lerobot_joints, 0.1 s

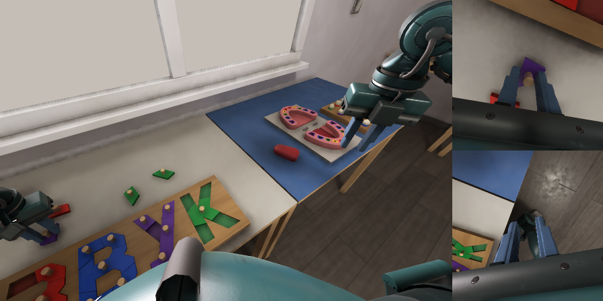R joints 86 78 -62 121 -78 111 77, 340 -346 237, 0 0 -100, -53 -85 0, 24. L joints 74 81 -92 109 -98 75 59, 374 410 21, -1 0 -100, -49 87 1, 24. Torso joints 295. Base. Camera 110 -16 487, 71 -14 -69, -19 -98 0
{"right_j1.pos": 86.2, "right_j2.pos": 78.5, "right_j3.pos": -62.1, "right_j4.pos": 121.5, "right_j5.pos": -77.7, "right_j6.pos": 110.9, "right_j7.pos": 76.8, "right_grip.pos": 22, "left_j1.pos": 74.3, "left_j2.pos": 81.3, "left_j3.pos": -91.7, "left_j4.pos": 109.3, "left_j5.pos": -98.1, "left_j6.pos": 74.9, "left_j7.pos": 58.7, "left_grip.pos": 21, "t1.pos": 294.7, "forward.pos": 0.0, "left.pos": 0.0, "turn_left.pos": 0.0}

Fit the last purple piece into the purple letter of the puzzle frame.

{"right_j1.pos": 86.3, "right_j2.pos": 78.3, "right_j3.pos": -62.0, "right_j4.pos": 121.4, "right_j5.pos": -77.7, "right_j6.pos": 111.1, "right_j7.pos": 76.9, "right_grip.pos": 22, "left_j1.pos": 74.0, "left_j2.pos": 81.2, "left_j3.pos": -91.9, "left_j4.pos": 109.1, "left_j5.pos": -98.3, "left_j6.pos": 74.5, "left_j7.pos": 58.7, "left_grip.pos": 0, "t1.pos": 294.4, "forward.pos": 0.0, "left.pos": 0.1, "turn_left.pos": 0.0}
